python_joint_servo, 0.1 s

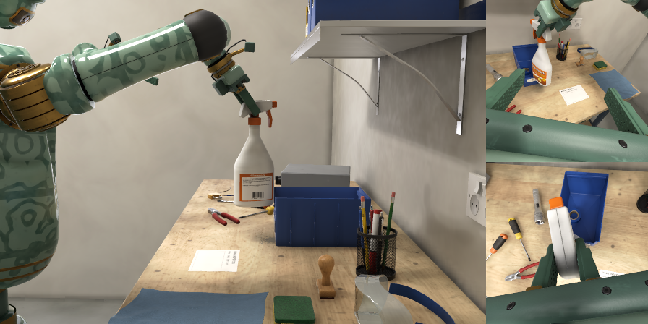R joints 120 33 -103 92 -138 104 -131, 597 -217 337, 54 -25 -80, -41 -91 1, 24. L joints 64 37 -28 120 -108 78 -31, 434 55 408, 23 -92 -32, -97 -23 -5, 110. Torso joints 395. Camera -306 -1157 392, 67 73 -14, 73 -68 0
right.servo_j([2.094, 0.582, -1.792, 1.603, -2.406, 1.810, -2.283])
right.gripper.move(0.024)
left.servo_j([1.114, 0.639, -0.493, 2.100, -1.892, 1.369, -0.532])
left.gripper.move(0.110)
torso.move(0.395)

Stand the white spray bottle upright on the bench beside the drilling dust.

right.servo_j([2.056, 0.648, -1.808, 1.797, -2.450, 1.787, -2.189])
right.gripper.move(0.000)
left.servo_j([1.112, 0.641, -0.492, 2.100, -1.892, 1.369, -0.533])
